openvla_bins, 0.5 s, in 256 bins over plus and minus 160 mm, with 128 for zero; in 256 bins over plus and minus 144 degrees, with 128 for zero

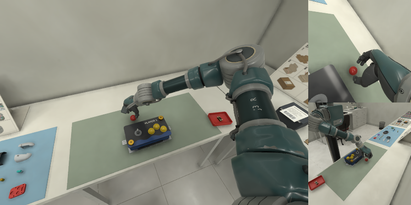R -115 59 708, 1 69 72, -73 -49 48, 42, tips 14 18 124, 24 76 125, 6 76 125, -10 40 66, -21 39 60. Base. Head -20 46. Camera 608, 0 -69 -72

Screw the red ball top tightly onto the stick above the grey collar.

128 134 134 128 128 128 113 128 128 128 128 128 128 128 128 128 128 128 128 128 128 128 128 128 128 128 128
